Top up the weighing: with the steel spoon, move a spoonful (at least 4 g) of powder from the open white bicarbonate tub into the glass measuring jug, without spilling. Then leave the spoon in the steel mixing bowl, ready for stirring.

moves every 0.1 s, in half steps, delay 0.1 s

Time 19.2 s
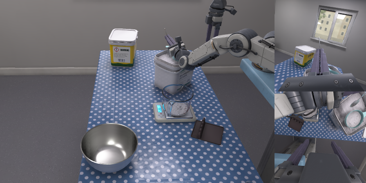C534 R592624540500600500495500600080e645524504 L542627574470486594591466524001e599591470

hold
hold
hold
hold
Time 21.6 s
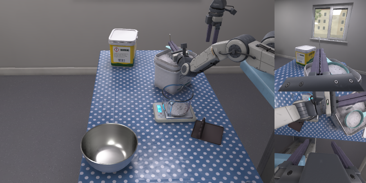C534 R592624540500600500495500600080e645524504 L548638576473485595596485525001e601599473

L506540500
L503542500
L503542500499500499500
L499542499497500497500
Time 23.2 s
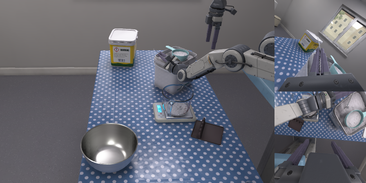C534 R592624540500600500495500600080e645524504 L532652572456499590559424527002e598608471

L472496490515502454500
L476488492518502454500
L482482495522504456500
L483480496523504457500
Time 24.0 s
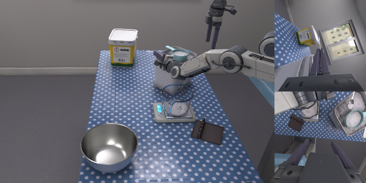C534 R592624540500600500495500600080e645524504 L526648570460500591520402509001e595608468

hold
L500494500506500492500
hold
L500498500
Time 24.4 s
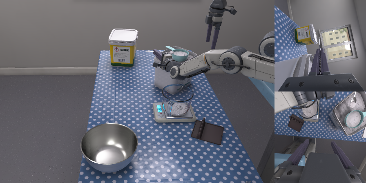C534 R592624540500600500495500600080e645524504 L526647570460498592511401503001e595608468

hold
hold
hold
hold
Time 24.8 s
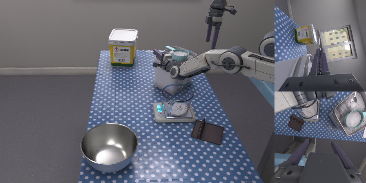C534 R592624540500600500495500600080e645524504 L526647570460498592510401503001e595608468

hold
hold
L501504486500504500500
L501508469500508500500
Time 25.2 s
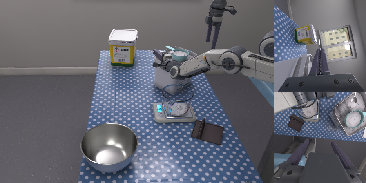C534 R592624540500600500495500600080e645524504 L526647570460498592511401503001e595608468

L501516439500516500500
L503524414500524500500
L504534391500534503500
L507540380500540503500
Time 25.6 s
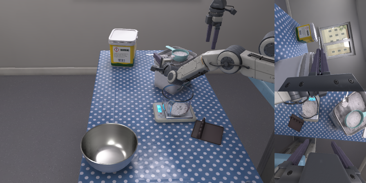C534 R592624540500600500495500600080e645524504 L526650559470498595511401502001e589605462

L510546374500544503500
L513550372500546503500
L515552368500542503500
L516550369500538503500
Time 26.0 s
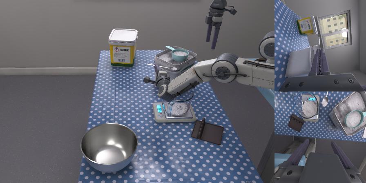C534 R592624540500600500495500600080e645524504 L527657539493498600513401499001e580611449

L517540379501530510500
L516526396503522519500
L518506424507514537500
L521486449512508554500
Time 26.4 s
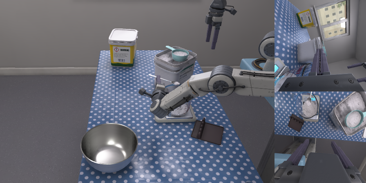C534 R592624540500600500495500600080e645524504 L529662524506497600519402496001e577615441

L528470472515504573500
L535460482519502583500
L547458487520500593500
L557456486522500599500
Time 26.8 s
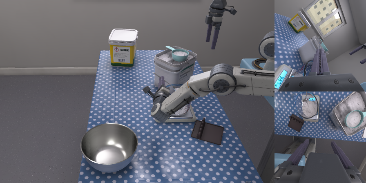C534 R592624540500600500495500600080e645524504 L534658518511491599558420486001e575610438

L570460485524500603500
L579466482525502607500
L586476481525502607500
L590484480525502607500
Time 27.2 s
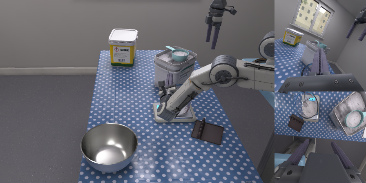C534 R592624540500600500495500600080e645524504 L544652516516486598588458479001e575604438

L590494480525500605500
L587502480522500599500
L572508484519500583500
L554508488513502561500
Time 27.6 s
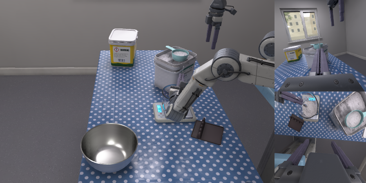C534 R592624540500600500495500600080e645524504 L558652513524485596597512478001e576598439

L531506493510502537500
hold
hold
hold
